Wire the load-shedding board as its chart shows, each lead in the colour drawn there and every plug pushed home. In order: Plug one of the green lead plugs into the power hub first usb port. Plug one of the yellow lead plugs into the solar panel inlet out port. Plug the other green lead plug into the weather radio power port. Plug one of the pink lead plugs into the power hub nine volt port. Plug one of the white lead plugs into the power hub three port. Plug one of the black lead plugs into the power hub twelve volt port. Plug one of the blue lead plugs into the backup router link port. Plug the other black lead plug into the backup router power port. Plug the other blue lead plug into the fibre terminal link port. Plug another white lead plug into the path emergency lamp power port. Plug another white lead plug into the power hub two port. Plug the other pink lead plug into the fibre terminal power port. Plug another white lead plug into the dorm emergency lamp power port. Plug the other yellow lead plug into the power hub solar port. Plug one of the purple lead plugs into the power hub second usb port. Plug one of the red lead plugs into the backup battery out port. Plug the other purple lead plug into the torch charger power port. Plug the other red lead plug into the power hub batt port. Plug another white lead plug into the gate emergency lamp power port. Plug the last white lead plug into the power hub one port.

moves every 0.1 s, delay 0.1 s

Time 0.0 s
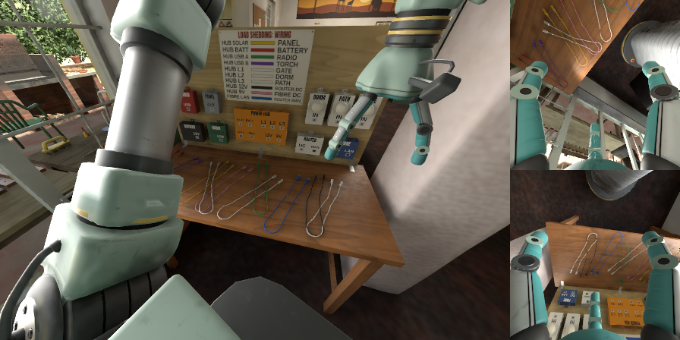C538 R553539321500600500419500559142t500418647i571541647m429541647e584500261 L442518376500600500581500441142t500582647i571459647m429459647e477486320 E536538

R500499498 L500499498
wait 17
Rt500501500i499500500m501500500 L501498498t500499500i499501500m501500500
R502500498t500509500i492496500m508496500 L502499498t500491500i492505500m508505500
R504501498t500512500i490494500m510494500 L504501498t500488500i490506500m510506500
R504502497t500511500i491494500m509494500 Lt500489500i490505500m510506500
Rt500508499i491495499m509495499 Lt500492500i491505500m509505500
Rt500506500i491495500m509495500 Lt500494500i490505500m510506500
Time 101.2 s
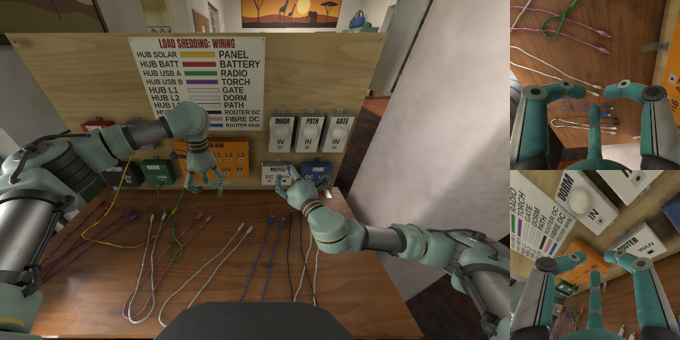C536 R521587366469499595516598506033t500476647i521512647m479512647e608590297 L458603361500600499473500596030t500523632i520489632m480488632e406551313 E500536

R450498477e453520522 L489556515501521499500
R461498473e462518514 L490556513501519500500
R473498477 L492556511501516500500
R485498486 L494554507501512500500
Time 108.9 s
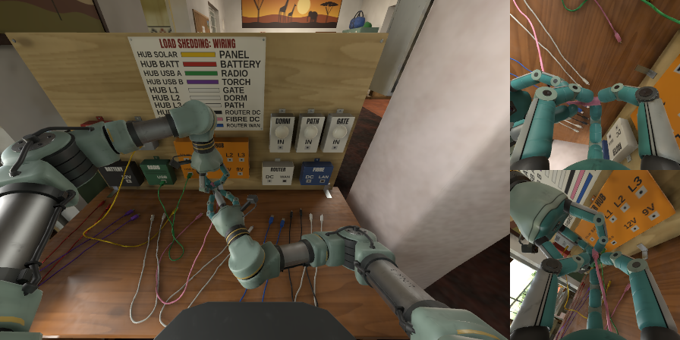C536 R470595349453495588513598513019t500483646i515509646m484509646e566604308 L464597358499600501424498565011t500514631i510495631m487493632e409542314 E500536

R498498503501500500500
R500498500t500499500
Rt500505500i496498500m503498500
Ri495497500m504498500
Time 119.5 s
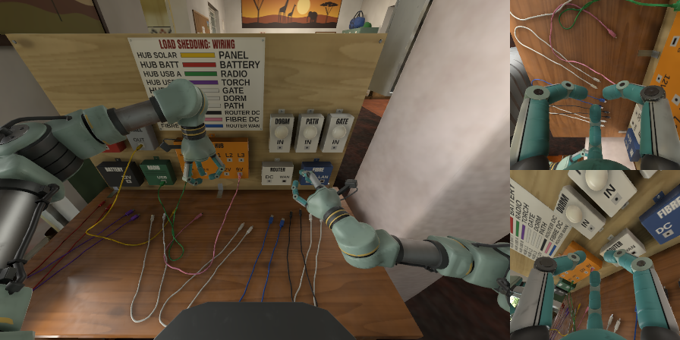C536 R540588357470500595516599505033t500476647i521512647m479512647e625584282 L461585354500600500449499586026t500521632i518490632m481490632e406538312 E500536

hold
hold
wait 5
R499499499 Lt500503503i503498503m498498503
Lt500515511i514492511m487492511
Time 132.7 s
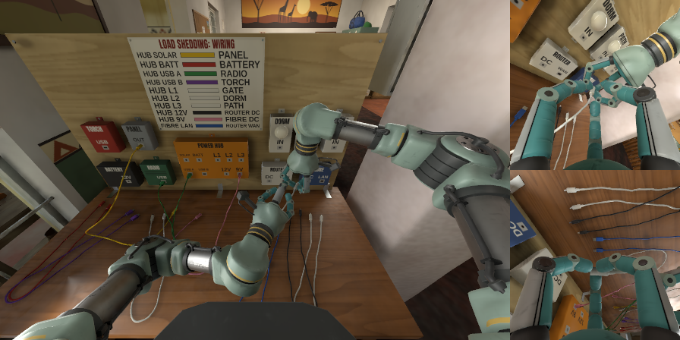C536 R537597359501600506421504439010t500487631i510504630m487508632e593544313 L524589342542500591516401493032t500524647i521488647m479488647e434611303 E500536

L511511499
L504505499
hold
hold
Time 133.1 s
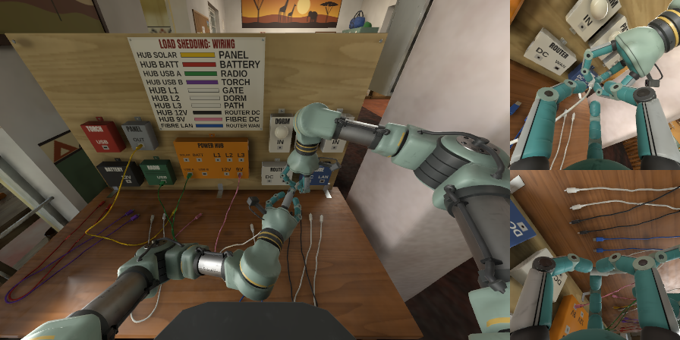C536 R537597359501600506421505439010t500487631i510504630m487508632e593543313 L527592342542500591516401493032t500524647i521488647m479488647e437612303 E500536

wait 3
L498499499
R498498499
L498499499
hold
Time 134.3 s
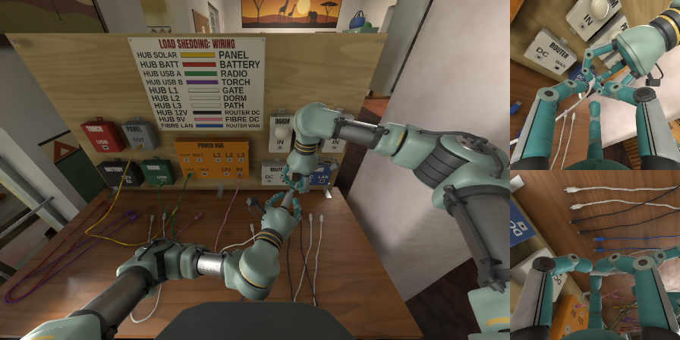C536 R537597359501600506421505439010t500487631i510504630m487508632e593543314 L527592343543499590515401492031t500523647i520488647m480488647e436612303 E500536

L510511518507505497500t500499499i499501499m502501499
L509506517t500495498i493504497m507504497
L508501514t500498500i498501500m502501500
L506498509t500495498i494504497m506504497
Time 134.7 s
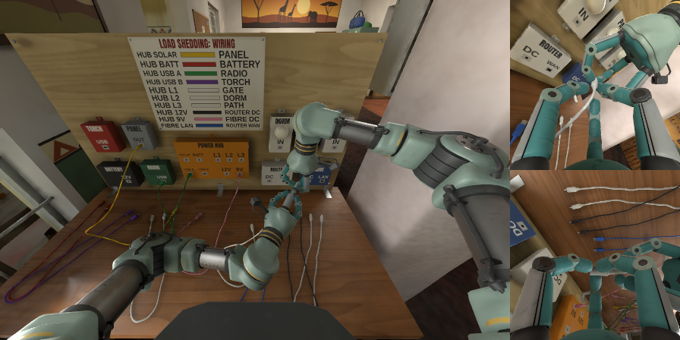C536 R537597359501600506421505439010t500487631i510504630m487508632e593543313 L531596349547490588511402483017t500517645i514492645m486492645e434608306 E500536

Lt500491496i488507494m512507494
Lt500499499i498501499m502501499
L499499499t500497499i496502498m504503498
Lt500499500i497501499m503501499
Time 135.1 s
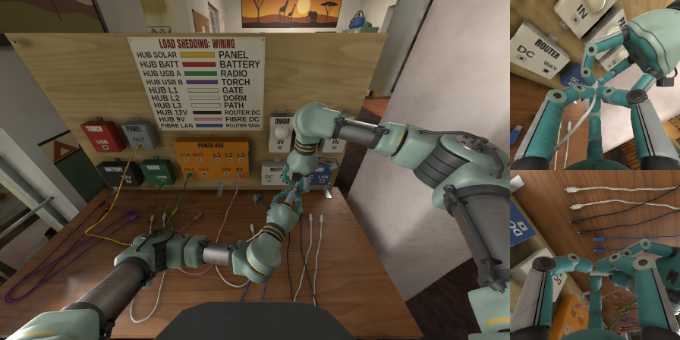C536 R537597359501600506421505439010t500487631i510504630m487508632e593543313 L532596351548490587511402483003t500511643i508496642m492496643e435607307 E500536

Lt500496499i495502498m505503498
L500498501t500496499i495503498m505503498
L501498503t500495499i493503497m507504497
Lt500494498i492504496m508504496
L501498502t500493497i491505495m509505495
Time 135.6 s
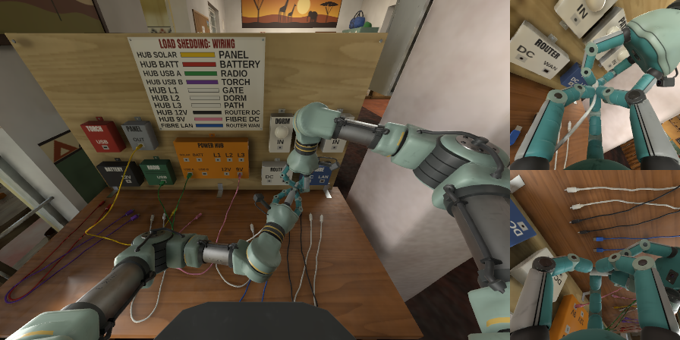C536 R537597359501600506421505439010t500487631i510504630m487508632e593543313 L532596352548490587511402483002t500510644i508496643m493496643e435607307 E500536

Lt500492496i489506494m511506494
Li488506493m512506493
Lt500491495i487507492m513507492
Lt500490494i486507491m514507491
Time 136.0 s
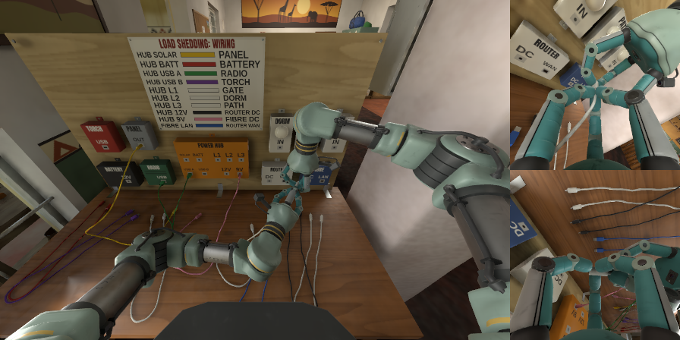C536 R537597359502600506421505439010t500487631i510503630m487507632e593543313 L532596352548490587511402483001t500509644i508496643m493496643e435606307 E500536

Lt500489494m514508491
hold
R498499497t500503498i497500498m505497497
Rt500501500i499500500m501500500
Rt500499500i501501500m499501500
Rt500497500i503502500m498502500
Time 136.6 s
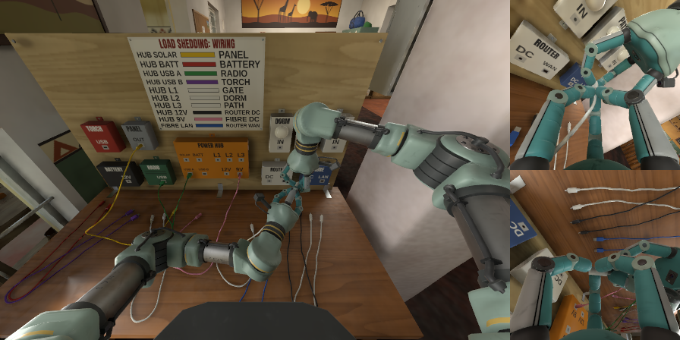C536 R537597359501600506421505439012t500485632i510503631m486508633e593543313 L532596352548490587511402483001t500509644i508496643m493496643e435606307 E500536

Rt500496499i504503500m497502499
Rt500495500i506504501m496503500 Lt500490495i487507492m513507492
Ri505505502 Lt500495498i492504496m508504496
Ri504504502m498501500 Lt500499500i497501499m503501499
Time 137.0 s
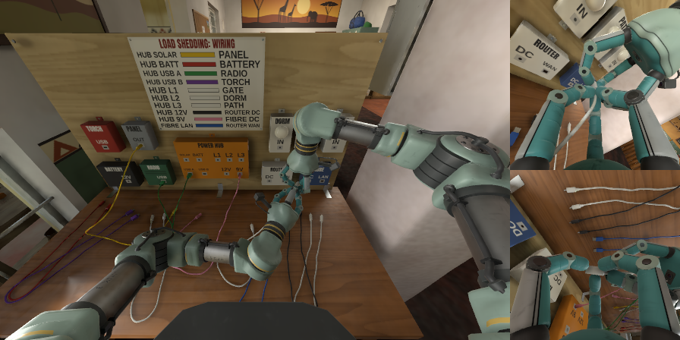C536 R537597359501600506421504439023t500480632i516507631m482510633e593543313 L533596353548490587511402483001t500509644i508496643m493496643e435606307 E500536

Ri502503501 Li498500500m502501500
hold
Li497501499
Ri501502500 Lm503502499
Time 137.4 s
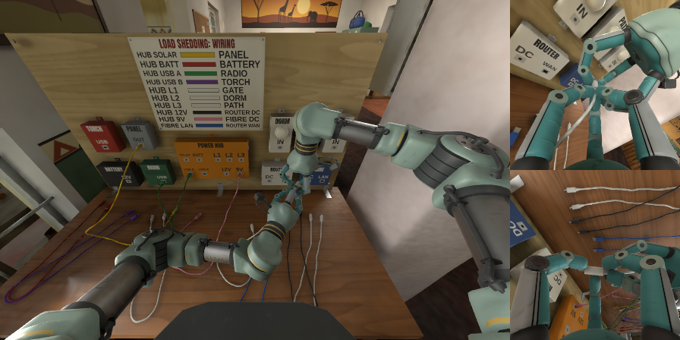C536 R537597359501600506421505439026t500479632i518509632m481510632e593543313 L533596353548490587511402483002t500510645i508496644m493496644e435606307 E500536

Ri501502501
hold
hold
R503494502
R506489505
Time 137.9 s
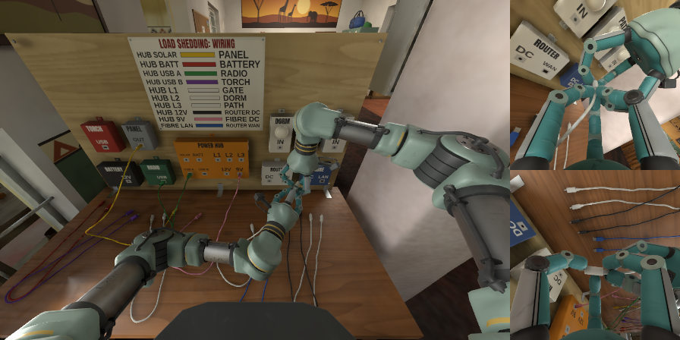C536 R537597359501600506421505439026t500479632i518510633m481510632e593543313 L533596353548490587511402483002t500510645i508496644m493496645e435606307 E500536

R509478507
R509470505500498500500
R507467498499491500500
R504470491498482500500
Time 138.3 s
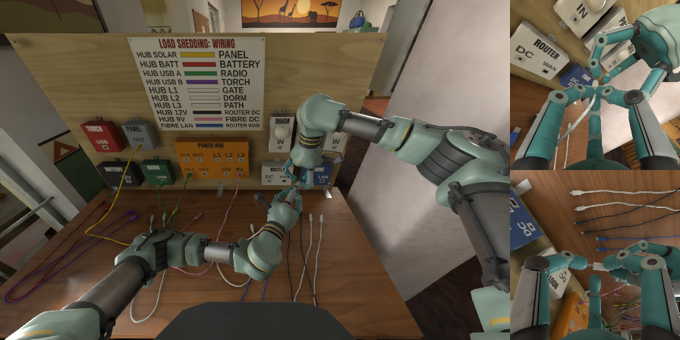C536 R540592361501600506421504438027t500479632i518511633m481510632e593540313 L533596353548490587511402483002t500510645i508496644m493496645e435606307 E500536

R500481486497477500500
R498492484496476499500
R497499486496479499500
R497501489497484500500
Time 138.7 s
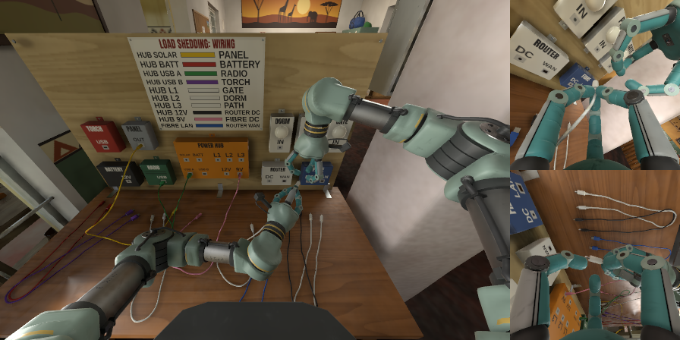C536 R540584357500600503438502422027t500479632i518511633m481510632e594537312 L533596353548490587511402483002t500510645i508496644m493496645e435606307 E500536

R497500493499490500500
hold
hold
R499499499500500500500
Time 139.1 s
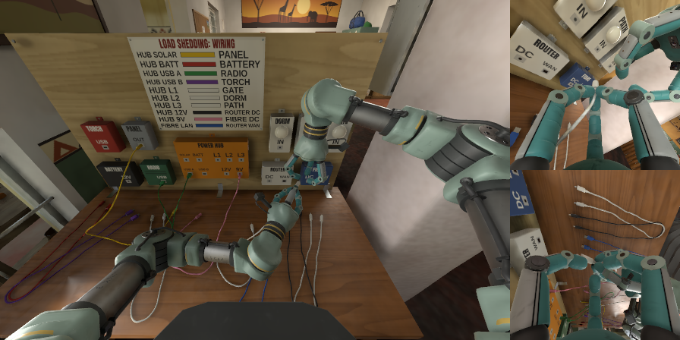C536 R540585355500600501450501413027t500479632i518511633m481510632e594538312 L533596353548490587511402483002t500510645i508496644m493496645e435606307 E500536

hold
hold
B500496500
B499484499
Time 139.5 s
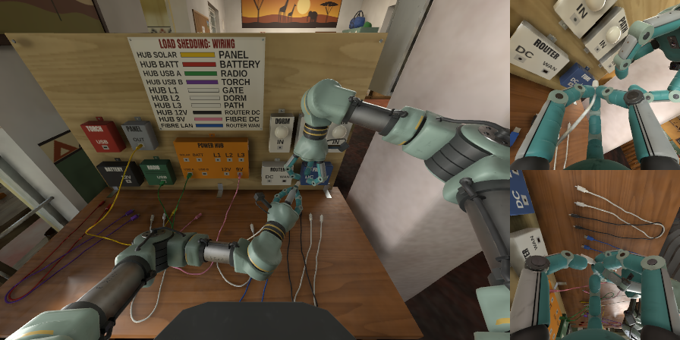C536 R540585355500600500450500413027t500479632i518511633m481510632e595538312 L533596353548490587511402483002t500510645i508496644m493496645e436606307 E500536

B498471499
B498465499
Ri500499500 B498468499
B499479499
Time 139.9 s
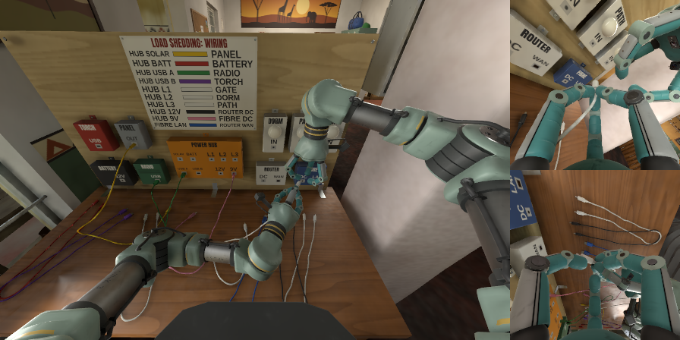C536 R540585355500600500450500413027t500479632i518511633m481510632e597538311 L533596352548490587511402483002t500510645i508496644m493496645e437606307 E500536

hold
hold
hold
R500498498
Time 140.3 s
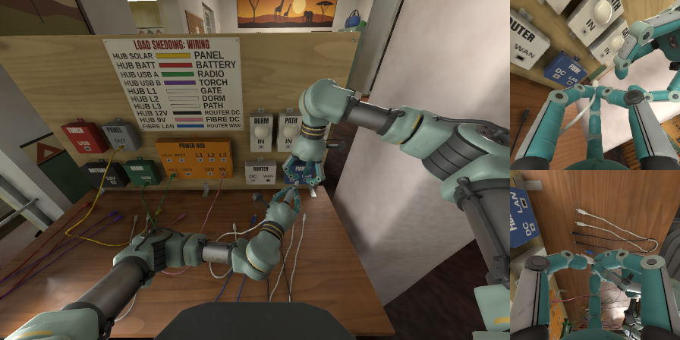C536 R538585355500600500450500413026t500479632i518510633m481510632e592538312 L531596353547490588511402483002t500510645i508496644m493496645e432606307 E500536

hold
hold
hold
hold
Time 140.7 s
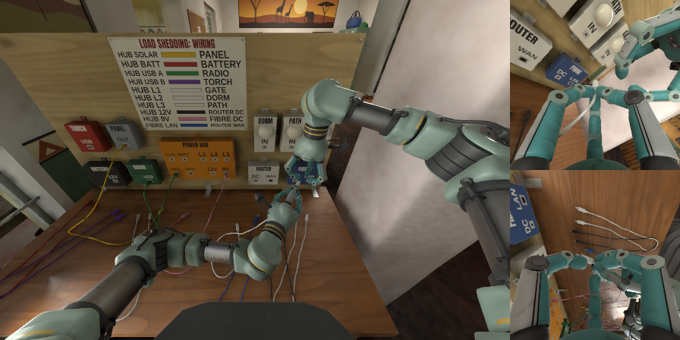C536 R540585355500600500450500413026t500479632i518510633m481510632e594538312 L533596353548490587511402483002t500510645i508496644m493496645e434606307 E500536

hold
L488498502500498500500
L479498506500495500500
L465498512499491500500
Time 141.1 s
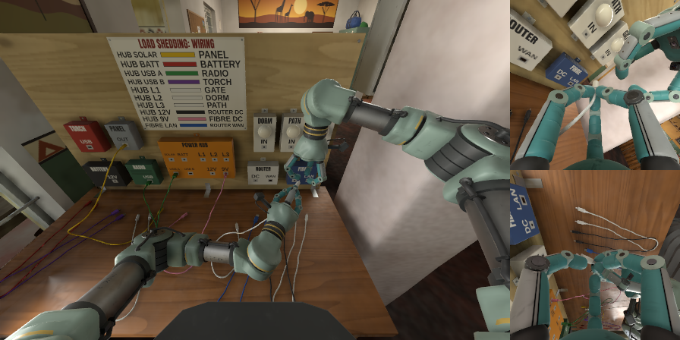C536 R540585355500600500450500413026t500479632i518510633m481510632e595538312 L532596353547490588511402483002t500510645i508496644m493496645e435606307 E500536

L454498516499488500500
L444498520499486500500
L439498522499485500500e467497492
L437498522499485500500
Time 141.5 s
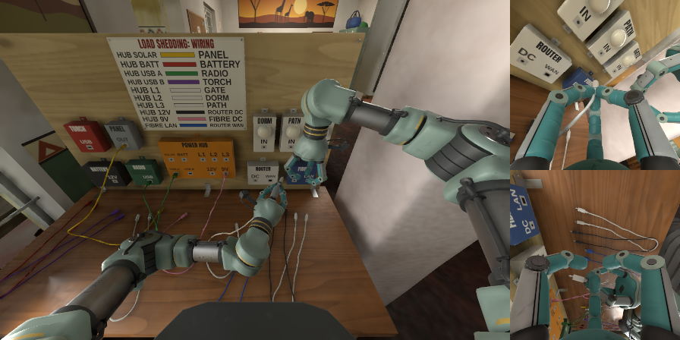C536 R540585355500600500450500413026t500479632i518510633m481510632e594538312 L515596359534492594514402486002t500510645i508496644m493496645e424607304 E500536

L438497522499485500500
L438498522498485500500
L439497523498485501500
L440498523499485501500
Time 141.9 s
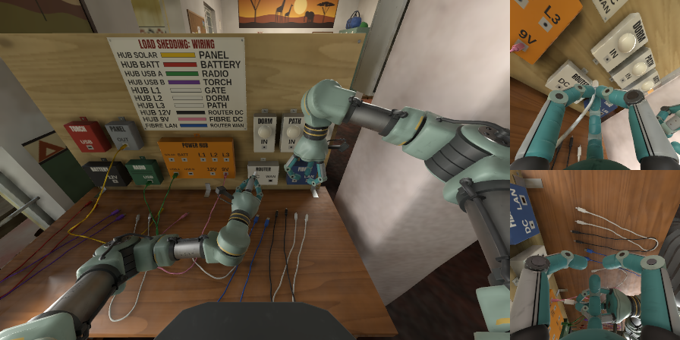C536 R540585355500600500450500413026t500479632i518510633m481510632e595538312 L493596368517493598516402491002t500510645i508496644m493496645e413606300 E500536

L443499524499485501500
L450502527499487500500
L460504530499490500500e489489502
L475505530500494500500
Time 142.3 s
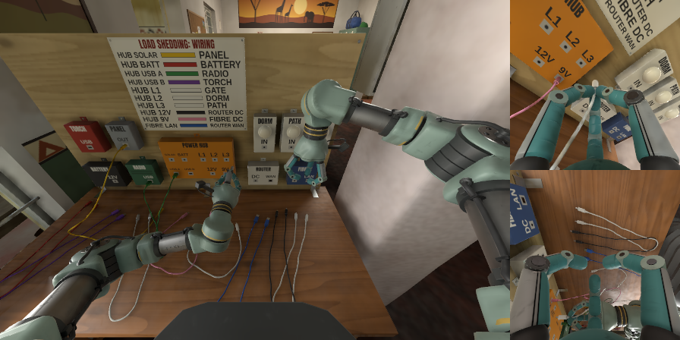C536 R540585355500600500450500413026t500479632i518510633m481510632e595538312 L474596377501495600518402495002t500510645i508496644m493496645e406604298 E500536

R501499499 L489505526500497500500
L497503516
L500501507
hold
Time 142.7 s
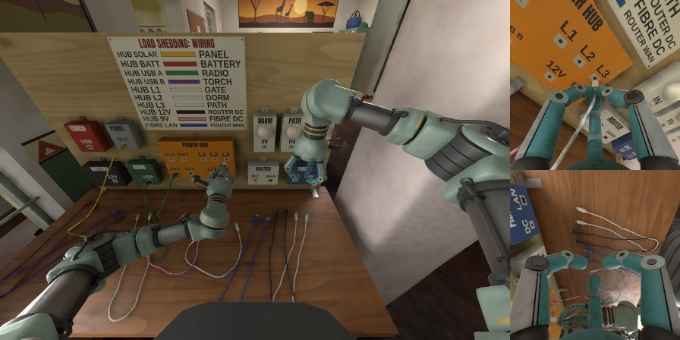C536 R540585355500600500450500413026t500479632i518510633m481510632e595538311 L469598385497495600518402496002t500510645i508496644m493496645e406602300 E500536

hold
hold
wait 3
L502498499
hold
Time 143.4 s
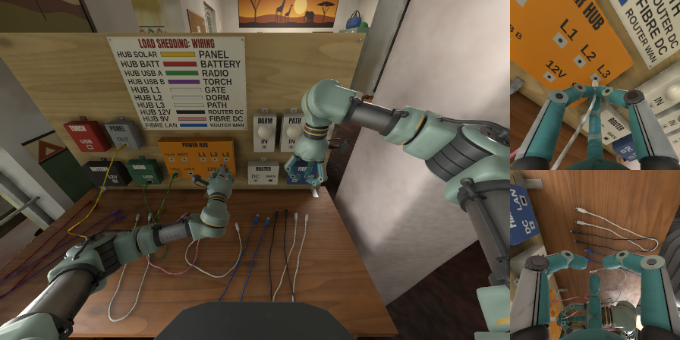C536 R540585355500600500450500413026t500479632i518510633m481510632e595538311 L469598385497495600518402496002t500510645i508496644m493496645e406601300 E500536

hold
hold
hold
L501499505499500500500
L502500510498499500500
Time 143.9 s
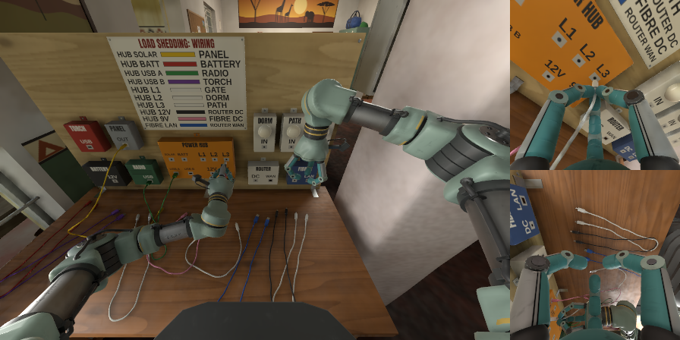C536 R540585355500600500450500413026t500479632i518510633m481510632e595538311 L470598386497495600518402496002t500510645i508496644m493496645e407601300 E500536

L502499513
L501499512
L501499509
L500499507
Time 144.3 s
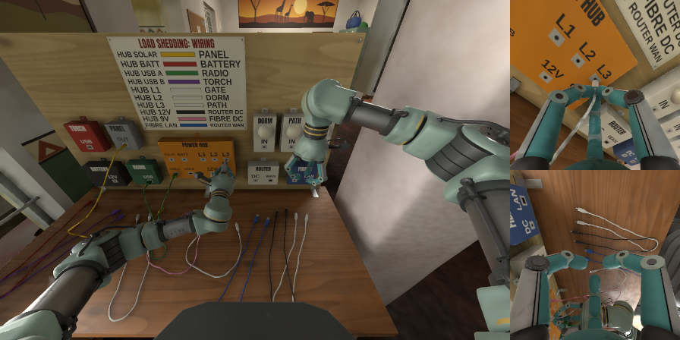C536 R540585355500600500450500413026t500479632i518510633m481510632e595538311 L470598390496497600518402498002t500510645i508496644m493496645e409600302 E500536

L500498504t500498499m503502498
Lt500497499i495502498m504502498
Lt500496498i494503497m505503497
Lt500495498i493504496m506504496
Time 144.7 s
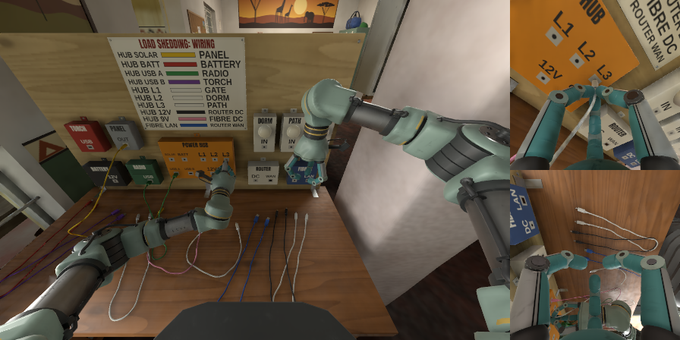C536 R540585355500600501450501413026t500479632i518510633m481510632e595538312 L471598391496497600518402498002t500509645i508496644m493496644e409600303 E500536

Li492504496m507504496
Lt500494497i491505495m508505495
L499498503t500493497i490505495m509506495
L498498506i489506494m510506494
L498498509500500500500t500492496i488506493m511507493
